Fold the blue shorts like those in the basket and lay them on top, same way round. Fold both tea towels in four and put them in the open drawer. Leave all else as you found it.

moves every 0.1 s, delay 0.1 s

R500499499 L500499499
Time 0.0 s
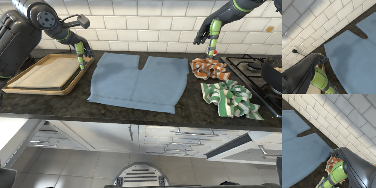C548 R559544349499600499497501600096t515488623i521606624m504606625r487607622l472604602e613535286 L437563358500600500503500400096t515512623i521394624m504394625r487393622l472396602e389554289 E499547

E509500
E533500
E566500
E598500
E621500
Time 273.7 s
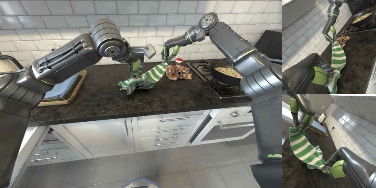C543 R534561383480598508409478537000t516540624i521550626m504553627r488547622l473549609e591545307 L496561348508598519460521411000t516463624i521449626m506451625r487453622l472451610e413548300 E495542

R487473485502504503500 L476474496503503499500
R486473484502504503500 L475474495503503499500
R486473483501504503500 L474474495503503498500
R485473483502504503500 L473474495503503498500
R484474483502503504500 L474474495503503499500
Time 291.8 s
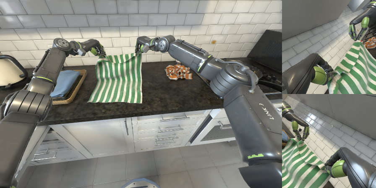C543 R494561412460578548451438561000t516541624i521551626m504551626r488547622l473549609e572549315 L439565413533578553458562434000t516462624i521449626m506451625r487453622l472451610e414563300 E495542

R500514480499499498500 L500514484498502502500
R500517475497499497500e516496495 L500516478496503503500
R499517475495499496500e513497496 L501516478495503504500e484510491
R500518476494499496500e510499497 L500515479494503504500
R500517477495499496500e510501497 L500515479494503504500
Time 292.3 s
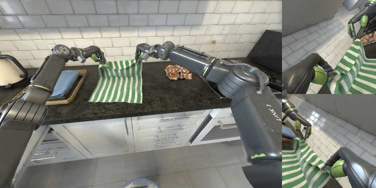C543 R494570403463582543447443563000t516541624i521551626m504552626r488547622l473549609e578549314 L439573405531582547453557432000t516462624i521449626m506451625r487453622l472451610e407570297 E495542

R500517478495499495500e508501497 L501516479494502504500
R499515478494499495500 L501513479494502504500
R499515478494499496500 L501514480494503504500
R499514479495499496500 L501513481495503504500
R500515481495499496500 L501513482495503504500
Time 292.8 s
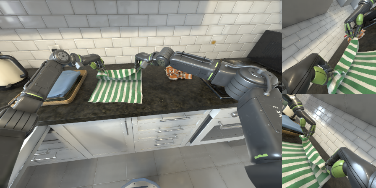C543 R494581390471590533441455568000t516542624i521551626m504552626r488547622l473549609e584550312 L439583393526590536445544429000t516462624i521449626m506451625r487453622l472451610e399575290 E495542

R500515482495498496500 L501513483495502504500
R500515483496498496500 L500513484495502504500
R500515483496499496500 L501512485496502503500
R500515484496499496500 L501512486496502503500
R500515485496499496500 L501512487496502504500
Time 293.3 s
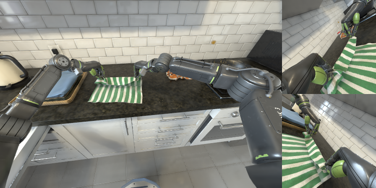C543 R494589381476594526437465569000t516542624i521551626m504552626r488547622l473549609e585551311 L439590385522594528440535428000t516462624i521449626m506451625r487453622l472451610e396577287 E495542

R500513485496499496500 L500510487496502504500
R500510485496499496500e499497500 L500509487496502503500
R500508484496499497500t503532483e501496499 L501506486496501503500
R500506484497499497500 L501504485496501503500
R500504484497499497500 L501502484497501503500
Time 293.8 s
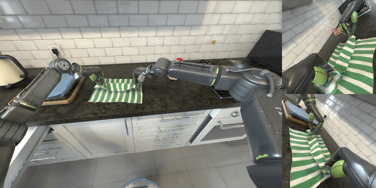C543 R494596373482597519434474570000t516542624i521552626m504552626r488547622l473549609e586550311 L439596378517597520436526428000t516462624i521448626m506451625r487453622l472451610e393578284 E495542

R500503483497499498500 L501502483497501502500
R500502482498499498500 L500501483498501502500
R500501483498499497500 L501500484498501502500
R501500489 L501500489498501502500
R501500496
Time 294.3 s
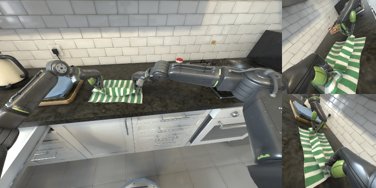C543 R494597365486598514431480570000t516542623i521552626m504552626r488547622l473549609e587549310 L439597370513598515434520428000t516462624i521448626m506451625r487453622l472451610e389578281 E495542

hold
hold
hold
hold
R501499494499500499500 L501499494499500501500
R501501490498500499500 L501500490
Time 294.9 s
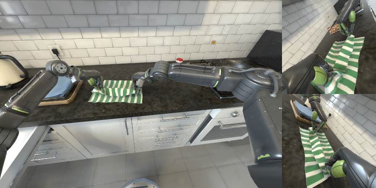C543 R494598364487598514431481570000t516542623i521552626m504552626r488547622l473549609e587549310 L439597369513598514434519428000t516462624i521448626m506451625r487453622l472451610e389578280 E495542

R500502488498500498500 L500503488498500502500
R500504488498500497500 L500504488497500503500
R500506490497500497500 L500506490497500503500
R500508492497500497500 L501507493497500503500
R500511495497500497500e495498502 L502510495497500503500
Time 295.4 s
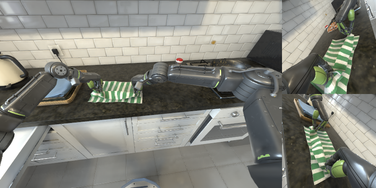C543 R494600359490599510430486570000t517543623i521552626m504552626r488547622l473549609e587549310 L438600364509599510433514427000t516462624i521448626m506451625r487453622l472451610e387578278 E495542

R500513497497500497500 L502512497497500503500
R501512499497500497500 L501512498497500503500
R501511500497500497500 L501511500497500503500e503498504
R501509501498500498500 L501509502498500502500t503466483
R500507502499500499500 L500506502499500502500
